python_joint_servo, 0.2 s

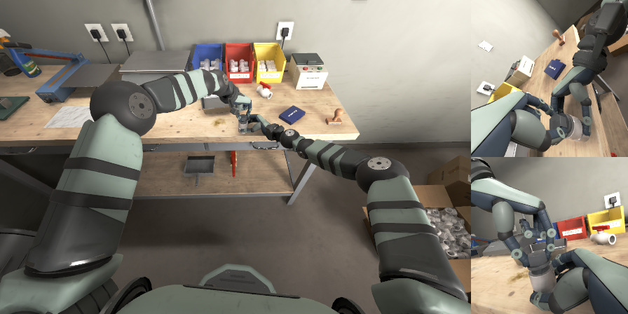R joints 85 21 58 61 -23 -8 -13, 675 20 930, 3 93 -38, 98 4 18, 32, tips 13 15 104, 18 61 105, 3 60 105, -11 57 102. L joints 117 1 28 56 2 -32 -43, 676 24 976, 5 0 -100, -69 73 -3, 10, tips 18 -24 104, 18 -55 105, 5 -38 53, -8 -36 47. Torso joints 701. Camera 131 6 1426, 61 5 -79, 8 -100 0
right.servo_j([1.483, 0.366, 1.011, 1.071, -0.401, -0.141, -0.220])
right.gripper.move(0.032)
right.move_thumb(0.013, 0.015, 0.104)
right.move_index(0.018, 0.061, 0.105)
right.move_middle(0.003, 0.060, 0.105)
right.move_ring(-0.011, 0.057, 0.102)
left.servo_j([2.049, 0.014, 0.483, 0.981, 0.039, -0.550, -0.759])
left.gripper.move(0.010)
left.move_thumb(0.018, -0.024, 0.104)
left.move_index(0.018, -0.055, 0.105)
left.move_middle(0.005, -0.038, 0.053)
left.move_ring(-0.008, -0.036, 0.047)
torso.move(0.701)

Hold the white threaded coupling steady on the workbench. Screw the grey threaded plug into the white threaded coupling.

right.servo_j([1.482, 0.366, 1.011, 1.070, -0.402, -0.141, -0.220])
right.gripper.move(0.017)
right.move_thumb(0.014, 0.040, 0.098)
right.move_index(0.017, 0.047, 0.102)
right.move_middle(0.003, 0.052, 0.102)
right.move_ring(-0.010, 0.054, 0.101)
left.servo_j([2.045, 0.014, 0.481, 0.984, 0.037, -0.544, -0.759])
left.gripper.move(0.000)
left.move_thumb(0.020, -0.047, 0.095)
left.move_index(0.017, -0.033, 0.095)
left.move_ring(-0.008, -0.035, 0.048)
